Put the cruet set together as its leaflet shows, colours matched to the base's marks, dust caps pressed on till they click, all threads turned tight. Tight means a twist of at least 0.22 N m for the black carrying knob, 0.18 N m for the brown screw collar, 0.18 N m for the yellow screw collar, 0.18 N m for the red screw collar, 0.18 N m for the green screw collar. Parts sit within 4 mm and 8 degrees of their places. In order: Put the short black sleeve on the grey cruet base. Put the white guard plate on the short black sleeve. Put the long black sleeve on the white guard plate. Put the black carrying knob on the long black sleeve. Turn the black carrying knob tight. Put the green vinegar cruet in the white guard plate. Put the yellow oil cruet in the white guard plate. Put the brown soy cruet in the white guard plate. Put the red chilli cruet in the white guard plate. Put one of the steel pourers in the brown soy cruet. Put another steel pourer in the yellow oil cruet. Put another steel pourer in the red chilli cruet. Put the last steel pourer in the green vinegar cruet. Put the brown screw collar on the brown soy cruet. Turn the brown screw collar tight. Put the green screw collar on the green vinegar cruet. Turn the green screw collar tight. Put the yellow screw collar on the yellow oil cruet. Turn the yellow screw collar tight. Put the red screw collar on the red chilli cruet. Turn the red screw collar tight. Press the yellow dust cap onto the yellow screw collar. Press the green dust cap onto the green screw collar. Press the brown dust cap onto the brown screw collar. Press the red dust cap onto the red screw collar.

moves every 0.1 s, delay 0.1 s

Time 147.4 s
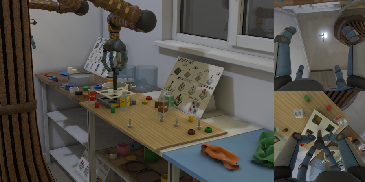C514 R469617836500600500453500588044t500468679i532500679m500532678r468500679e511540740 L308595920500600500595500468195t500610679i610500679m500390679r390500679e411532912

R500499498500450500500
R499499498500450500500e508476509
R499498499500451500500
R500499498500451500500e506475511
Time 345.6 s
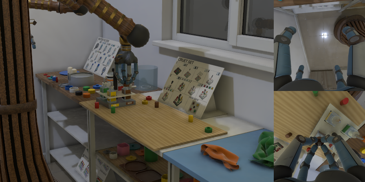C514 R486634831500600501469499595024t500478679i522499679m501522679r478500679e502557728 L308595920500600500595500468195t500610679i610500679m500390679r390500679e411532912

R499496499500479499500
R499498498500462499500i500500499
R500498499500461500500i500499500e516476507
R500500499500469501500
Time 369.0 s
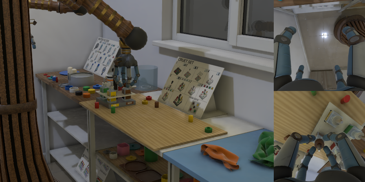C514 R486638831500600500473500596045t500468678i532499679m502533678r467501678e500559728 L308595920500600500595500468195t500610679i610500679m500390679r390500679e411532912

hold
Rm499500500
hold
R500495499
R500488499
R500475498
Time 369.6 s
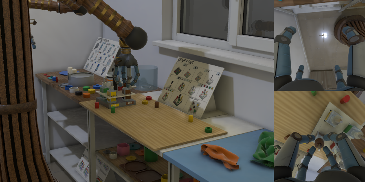C514 R486637831500600500473500596047t500467679i533500679m500533679r467500679e500559728 L308595920500600500595500468195t500610679i610500679m500390679r390500679e411532912

R499462498e511485502
R500460498e512484503
R502467497e509488502
R507479489e507491493
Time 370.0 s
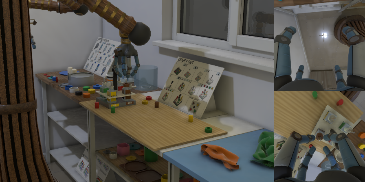C514 R486624831500600500473500596047t500467679i533500679m500533679r467500679e504554728 L308595920500600500595500468195t500610679i610500679m500390679r390500679e411532912

R518490478
R527499468500499500500
R531504461
R533507459
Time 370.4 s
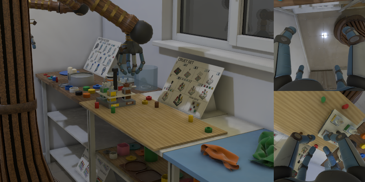C514 R493618823500600500472500596047t500467679i533500679m500533679r467500679e506551719 L308595920500600500595500468195t500610679i610500679m500390679r390500679e411532912

R534509459e500493462
R533510460
R533510460500499500500
R533510460
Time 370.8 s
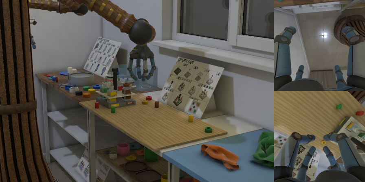C514 R510623803500600500471500596047t500467679i533500679m500533679r467500679e505549700 L308595920500600500595500468195t500610679i610500679m500390679r390500679e411532912

R533510460
R533510460499499500500e496491473
R533511460e496490475
R533510460e494492476
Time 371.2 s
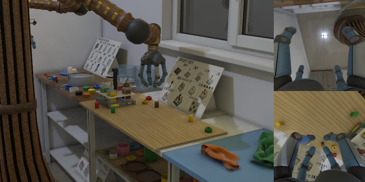C514 R523627788500600500470500595047t500467679i533500679m500533679r467500679e502546686 L308595920500600500595500468195t500610679i610500679m500390679r390500679e411532912

R533510460e494493478
R533510460e495493481
R533510460
R533510460500499500500
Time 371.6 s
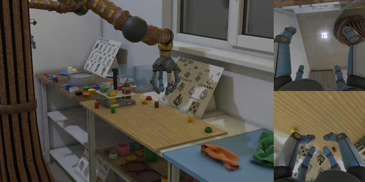C514 R540633768500600500470500595047t500467679i533500679m500533679r467500679e499543675 L308595920500600500595500468195t500610679i610500679m500390679r390500679e411532912

R533510461
R533510461
R532510461500500499500e498494492
R532510460500499499500e500493494
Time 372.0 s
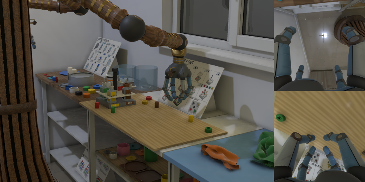C514 R555638751499600500469499595047t500467679i533500679m500533679r467500679e497541669 L308595920500600500595500468195t500610679i610500679m500390679r390500679e411532912

R532509461e501496497
R533510461e502498500
R533510460e503498502
R532511461e504499506
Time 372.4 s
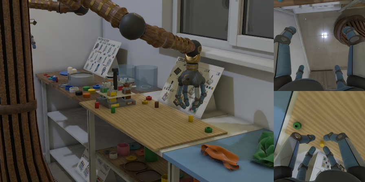C514 R570643733499600500468499595047t500467679i533500679m500533679r467500679e497539667 L308595920500600500595500468195t500610679i610500679m500390679r390500679e411532912

R531512462500499499500e506501510
R529514465e507502513
R525516469
R518517479
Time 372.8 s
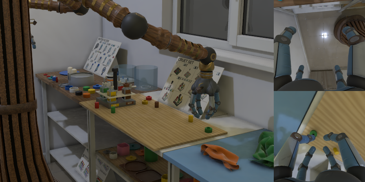C514 R584649717499600501467499594047t500467679i533500679m500533679r467500679e499539670 L308595920500600500595500468195t500610679i610500679m500390679r390500679e411532912

R507516491
R500511498
R498505501
R499501500
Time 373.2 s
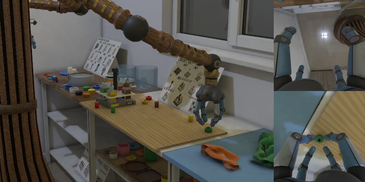C514 R587655713499600501467499594047t500467679i533500679m500533679r467500679e500541675 L309595920500600500595500468195t500610679i610500679m500390679r390500679e411532912

hold
hold
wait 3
R498498502
hold
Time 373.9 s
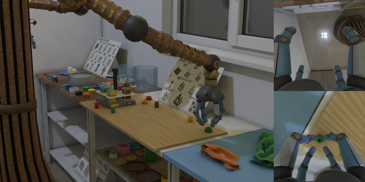C514 R587656713500600500467500594047t500467679i533500679m500533679r467500679e500542675 L308595920500600500595500468195t500610679i610500679m500390679r390500679e411532912

hold
hold
R499507501
R499515501
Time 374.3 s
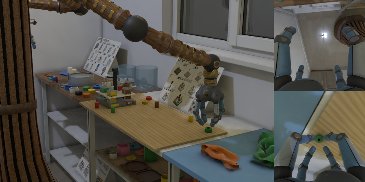C514 R587656713500600500467500594047t500467679i533500679m500533679r467500679e500542675 L308595920500600500595500468195t500610679i610500679m500390679r390500679e411532912

R499518502
R499517501
R498511500
R498504500
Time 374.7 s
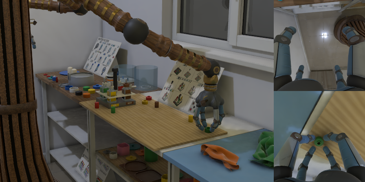C514 R587663714499600501467499594047t500467679i533500679m500533679r467500679e500546681 L308595920500600500595500468195t500610679i610500679m500390679r390500679e411532912

hold
hold
R499499500
hold
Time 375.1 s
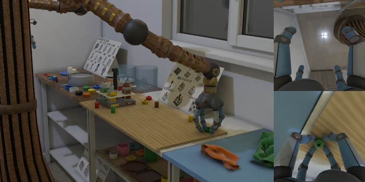C514 R587665714500600500467500594047t500467679i533500679m500533679r467500679e500546681 L308595920500600500595500468195t500610679i610500679m500390679r390500679e411532912

Rt500503500i497500500m500497500r502500500
Rt500505500i495500500m500495500r504500500
Rt500505500i494500500m500495500r504500500
Rt500505500i494500500m500494500r504500500
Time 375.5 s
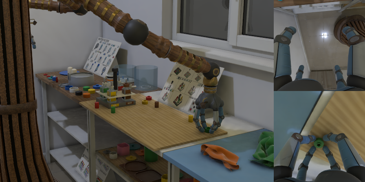C514 R587665714500600500467500594042t500470679i531500679m500531679r468500679e500546681 L308595920500600500595500468195t500610679i610500679m500390679r390500679e411532912

Rt500504500r505500500
hold
Rt500503499i495500498m500495498r504500499
Rt500506497i490500495m500491495r507500496
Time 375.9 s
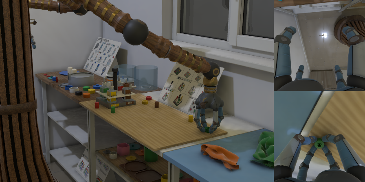C514 R587665714500600500467500594033t500474679i526500679m500526679r473500679e500546681 L308595920500600500595500468195t500610679i610500679m500390679r390500679e411532912

Rt500505497i492500496m500492496r506500497
Rt500503498i496501498m500496498r502500498
Rt500505498i493501497m500493497r505500498
Rt500508497i489501495m500489495r509500496
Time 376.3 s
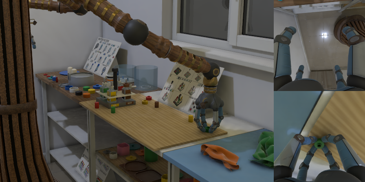C514 R587665714500600500467500594030t500475678i525499678m500525678r474500678e500546681 L308595920500600500595500468195t500610679i610500679m500390679r390500679e411532912

R499497500t500508496i488500494m500488494r510500495
R498492500
R496486502500499500500t500507496i489500495e502492493
R488481510e499490486
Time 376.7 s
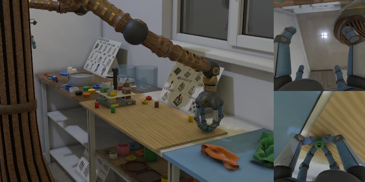C514 R587663714500600500467500594029t500476678i524500678m500525678r475500677e500546680 L309595920500600500595500468195t500610679i610500679m500390679r390500679e411532912

R478477519500499500500
R468478528500498500500
R465479532500497500500
R463481534500497501500e496496490
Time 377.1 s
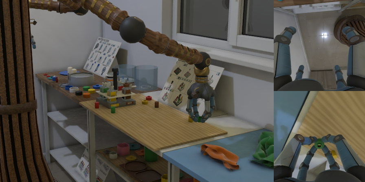C514 R579655722501600500465500594029t500476678i524500678m500525678r475500677e497542670 L308595920500600500595500468195t500610679i610500679m500390679r390500679e411532912

R463482534500498501500e498496493
R462483535500498501500e499498496
R462483535500497501500
R462483535501497501500
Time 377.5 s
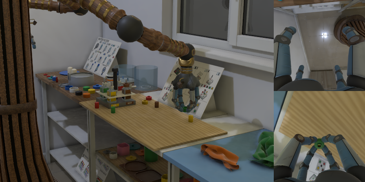C514 R562647737501600500461501592029t500476678i524500678m500525678r475500677e494541665 L308595920500600500595500468195t500610679i610500679m500390679r390500679e411532912

R462484535501498501500
R462484534500498501500
R462484535500497501500e507500511
R462484535500497501500e508500513
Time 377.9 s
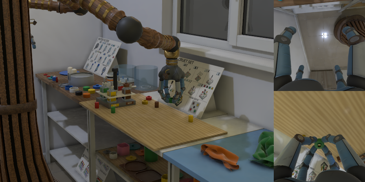C514 R544639755501600500458501591029t500476678i524500678m500525678r475500677e494542666 L308595920500600500595500468195t500610679i610500679m500390679r390500679e411532912

R462484534500498501500e508502515
R462484534500498501500t500508496i488501494r509499496
R462483535500497501500
R462483534500497501500
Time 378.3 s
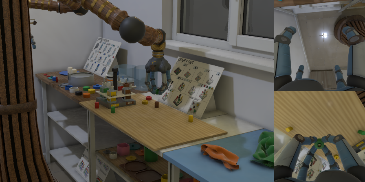C514 R527632770501600500454501589029t500476678i524500678m500525678r475500677e497543671 L308595920500600500595500468195t500610679i610500679m500390679r390500679e411532912

R463484534
R463484534500498500500
R462484534501497500500
R462484534501497501500e511504532
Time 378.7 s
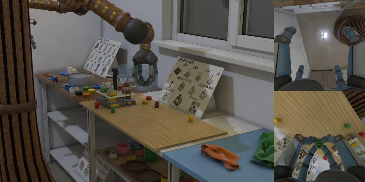C514 R511624786501600500451501587029t500476678i524500678m500525678r475500677e500545681 L308595920500600500595500468195t500610679i610500679m500390679r390500679e411532912

R462484534500497501500
R462483534
R462483534500498500500
R462484533500497500500
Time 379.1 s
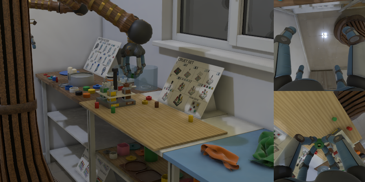C514 R494617801500600500448501585029t500476678i524500678m500525678r475500677e505548696 L308595920500600500595500468195t500610679i610500679m500390679r390500679e411532912

R463484533501497500500
R462484533501497501500
R462484534
R462486534500498500500e507489551
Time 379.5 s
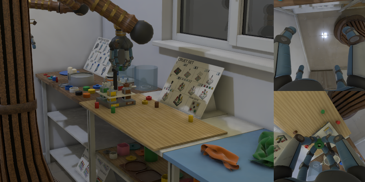C514 R477610817500600500444500583029t500476678i524500678m500525678r475500677e506550715 L308595920500600500595500468195t500610679i610500679m500390679r390500679e411532912

R463489533500497500500e510479552
R465494531e502489547
R468501528501498501500e493501539
R473510522
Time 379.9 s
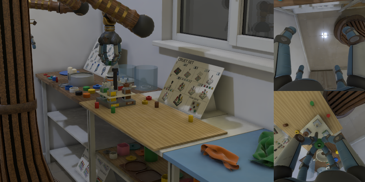C514 R461607832500600499442501581029t500476678i524500678m500525678r475500677e508545738 L308595920500600500595500468195t500610679i610500679m500390679r390500679e411532912

R479518517501498500500
R486526511
R492531507501499500500i488499494r508500496
R496531502501499500500
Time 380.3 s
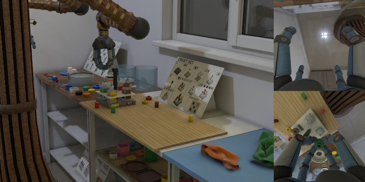C514 R453616840500600499440501580029t500476678i524500678m500525678r475500677e503549748 L308595920500600500595500468195t500610679i610500679m500390679r390500679e411532912

R499525499501499500500
R500515498
R500506498
hold
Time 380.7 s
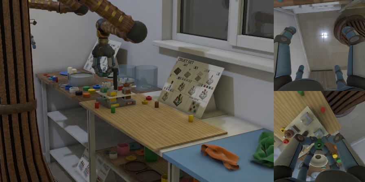C514 R453625840500600499439501579029t500476678i524499678m500525678r475500677e500554748 L308595920500600500595500468195t500610679i610500679m500390679r390500679e411532912

R499500499
hold
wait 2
R500499498
R501499497
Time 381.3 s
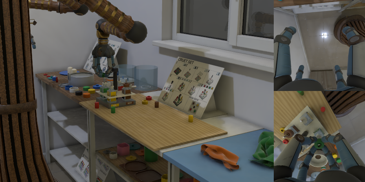C514 R453626840500600500439500579029t500476678i524499678m500525678r475500677e500554748 L308595920500600500595500468195t500610679i610500679m500390679r390500679e411532912

R501500497
hold
hold
hold
